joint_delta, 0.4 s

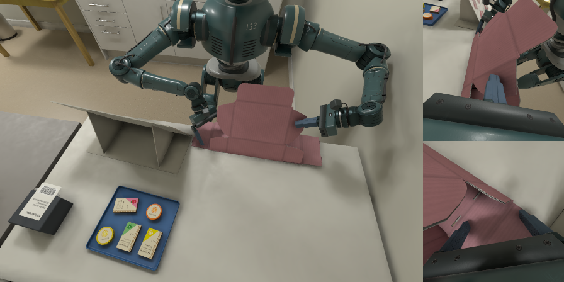R joints 70 43 -95 128 -139 58 48, 396 -42 18, 40 43 -81, 73 -69 0, 108. L joints 59 78 -62 98 139 -83 93, 383 284 145, -14 -81 -57, -98 18 -2, 0. Torso joints 329. Base. Camera 891 44 738, -54 -10 -83, -16 99 -1

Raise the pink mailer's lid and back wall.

R491491489476507492491501 L423538468546498515386501 T499 B500500500
